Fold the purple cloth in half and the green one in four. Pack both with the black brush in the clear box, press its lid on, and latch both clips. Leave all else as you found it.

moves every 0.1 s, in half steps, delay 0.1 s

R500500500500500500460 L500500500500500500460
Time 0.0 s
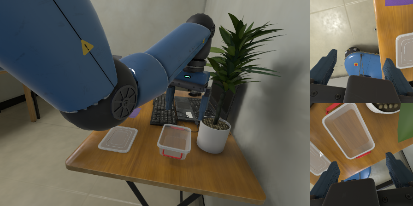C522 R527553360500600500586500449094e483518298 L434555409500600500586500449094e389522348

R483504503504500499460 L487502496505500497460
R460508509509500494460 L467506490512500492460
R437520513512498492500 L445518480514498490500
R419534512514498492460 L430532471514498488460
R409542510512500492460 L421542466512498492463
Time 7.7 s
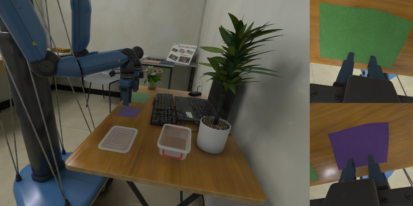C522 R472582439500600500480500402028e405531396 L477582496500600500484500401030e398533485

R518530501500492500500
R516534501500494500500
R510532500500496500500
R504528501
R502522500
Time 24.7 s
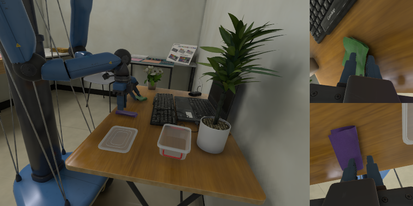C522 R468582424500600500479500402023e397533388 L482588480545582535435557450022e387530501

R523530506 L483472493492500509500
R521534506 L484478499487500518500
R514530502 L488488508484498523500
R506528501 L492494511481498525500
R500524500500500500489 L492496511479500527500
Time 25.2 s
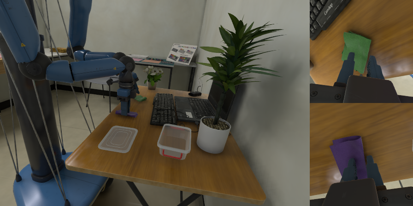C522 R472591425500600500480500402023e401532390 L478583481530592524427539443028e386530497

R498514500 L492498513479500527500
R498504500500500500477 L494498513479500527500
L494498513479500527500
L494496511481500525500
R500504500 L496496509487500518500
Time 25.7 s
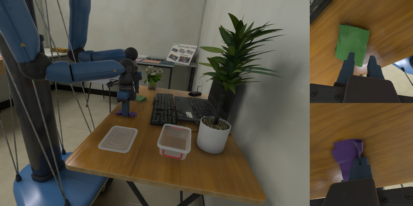C522 R472592425500600500480500402002e401532390 L476583484506600504421508439028e393532488

L497496506490500512500
L498498502495500507500
L500500502
hold
hold
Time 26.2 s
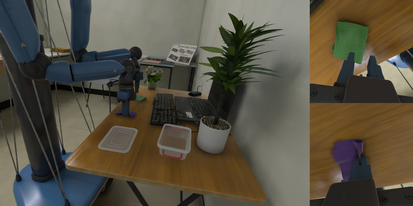C522 R472592425500600500480500402002e401532390 L476582485500600500421500439028e396533487

R502480502500498500500
R503456505500496500500
R506442499498488498500 L500498500
R512440488498478498500
R521448473498470498500
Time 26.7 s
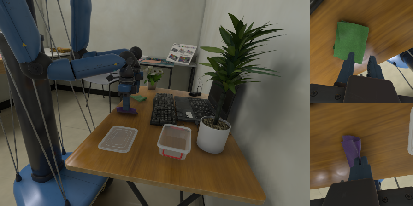C522 R474581424501600500490500401002e402532390 L476582485500600500421500439028e396533487

R529456462498466498500
R534464455497464495500
R537472450497464495500
R538474448496466497500
R537476450496466497500
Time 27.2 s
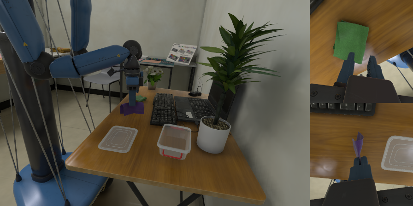C522 R483571412504600499523498403002e407531389 L476582485500600500421500439028e396533487

R539478450497464495500
R540480448497464495500
R540480448495464495500
R540480448494464497500
R540482448494466497500
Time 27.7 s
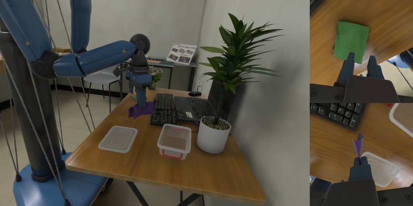C522 R494565397509600498555494416002e414529387 L476582485500600500421500439028e396533487

R540484448494466497500
R542484448494464497500
R542486448494464497500
R542490448495466495500
R542492448495466495500
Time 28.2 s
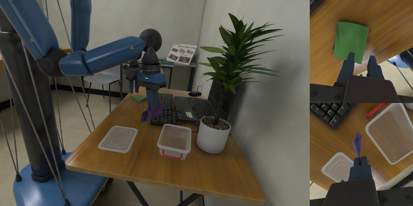C522 R506562383512599497579488439002e422526383 L476582485500600500421500439028e396533487

R544496449494464497500
R544500449494464497500
R541506450492466497500
R538512456492468497500
R530514467494476497500
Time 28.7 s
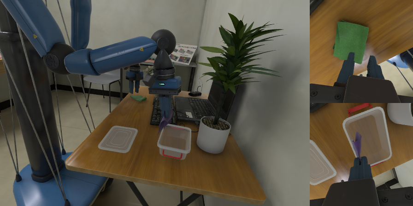C522 R517563369516599496594484469002e430522378 L476582485500600500421500439028e396533487

R520514479496484497500
R508508489498490498500
hold
R500498500500500500500
hold
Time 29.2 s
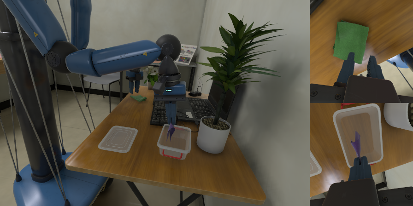C522 R520565366517598496596482477002e432521377 L476582485500600500421500439028e396533487

hold
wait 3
R500502502
R501512514507500505500
R503526527513498508500
R505544529515498509500
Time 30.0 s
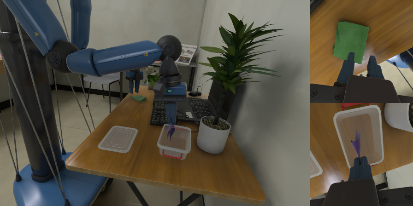C522 R520567368515599499596486477002e434520377 L476582485500600500421500439028e396533487

R504558523511498506500
R506560511506500503500
R512554500502500500500
R521548494
R530542493500500500512
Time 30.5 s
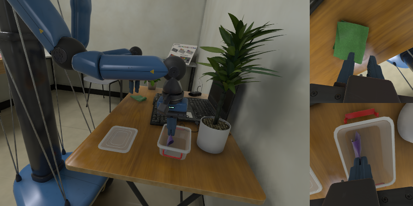C522 R523582372510599506597492477002e439516376 L476582485500600500421500439028e396533487

R532536493
R528528493
R515514495
R504502499
hold
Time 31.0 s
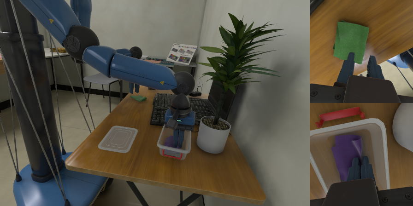C522 R530590370510599506597492477014e447509375 L476582485500600500421500439028e396533487

hold
hold
hold
R507488497 L510516492
R509474495 L517530487
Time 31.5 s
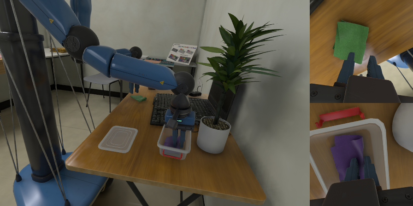C522 R530589370510599506597492477014e447509375 L476584485500600500421500439028e397533487

R498456500 L514532490
R481444505 L505530495
R476446508 L500526498
R479460506 L498524500500498500486
R487478504 L498514500
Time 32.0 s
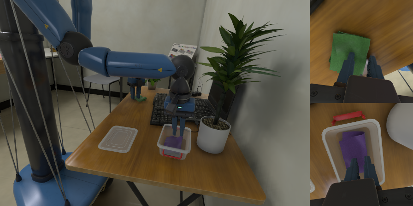C522 R526576371511599506597491477014e441515376 L478592483500600500421500438028e399533488

L500504500500500500472
hold
hold
hold
hold
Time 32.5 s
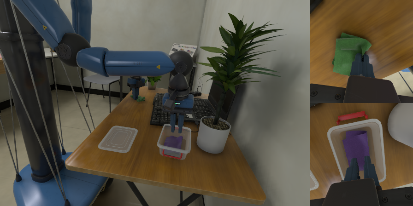C522 R526575371510599506597491477014e441515376 L478592483500600500421500439002e399533488

R492492476496500499536 L504482501
R485486449490498500500 L508456499500502500500
R470488428488498500500 L515438482498508498500
R454492417488498498500 L521434461497514495500
R431492429489496496500 L530446436495520493500
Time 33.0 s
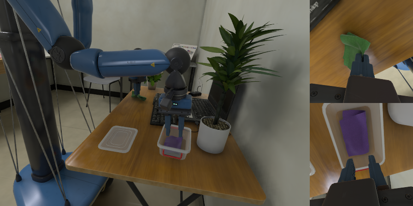C522 R519573357511599499597489479044e434519373 L482580479502600499418501443002e402533488

R415486450491496496500 L539460416493522493500
R408482480494496499500 L543470408494522491500
R402480501 L545474406495522491500
R400482515499496504500 L545478406495524491500
R399486519503496507500 L545478404494524491500
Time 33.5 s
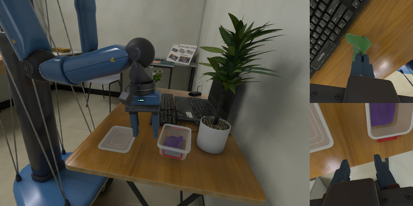C522 R494568352513599494598487483050e412530375 L493571454509599493408506462002e416534485

R400496515504496511500 L543478404494522489500
R407506510505496515500 L543480404496522489500
R428516504507498516500 L546480403498522489500
R453522500506498513500 L545480404496522489500
R478516500505498509500 L545482404496524489500
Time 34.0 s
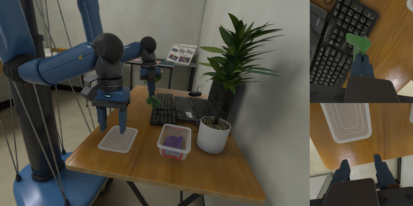C522 R472570354502600499599498486050e398533378 L505566427517598487403514482002e430531475

R494506501 L545484404498524487500
L543486404498522487500
L541488404498522487500
L542490402498522487500
L540494401498522487500
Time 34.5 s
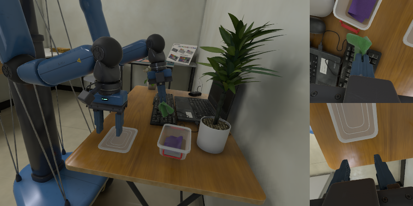C522 R471571354500600500599500486050e398533378 L517562400524595482403525503002e443524460

L539502405498522487500
L536508411498520489500
L526512432497516491500
L516512454497510493500
L508508477499506496500
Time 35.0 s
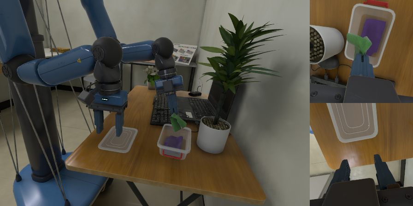C522 R472571354500600500599500486050e398533378 L525564379528593476407533518002e451515448

hold
hold
hold
R500500500
hold
L501502496
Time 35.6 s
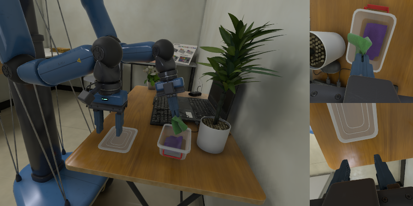C522 R472571354500600500599500486050e398533378 L525565378529593476408534519002e451515448

L510514477
L520528459
L517546462
L506558477
L491560492
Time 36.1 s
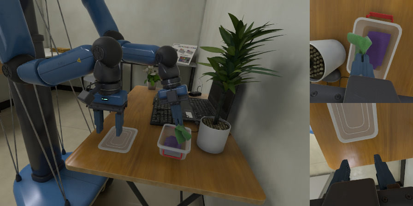C522 R472571354500600500599500486050e398533378 L528573371529593476408533519002e456507441

L477554504498500498514
L470548509
L474536508
L485520503
hold
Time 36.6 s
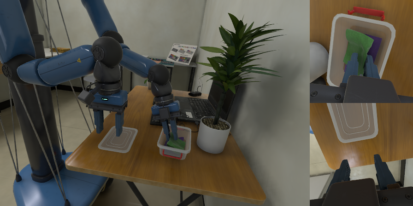C522 R471571354500600500599500486050e398533378 L523586371530592476408534519016e453510442

hold
hold
hold
hold
L499476504
L503454507500498502540
